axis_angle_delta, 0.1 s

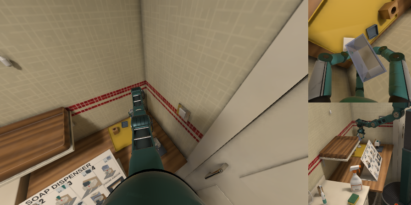R 636 135 144, 18 34 -92, 63 69 37, 49, tips 0 -27 149, 39 22 153, -22 13 148. Base. Camera 111 -1 818, 70 -1 -71, -2 -100 0

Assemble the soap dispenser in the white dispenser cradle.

position: -0.5 -1.3 0.7; rotation: -0.54 -0.01 0.84 13.0; gripper: 3.3; thumb: 0.0 2.1 -1.0; index: -4.5 -2.6 -2.4; middle: 2.6 -1.5 -1.6
base: 0.0 0.0 0.0
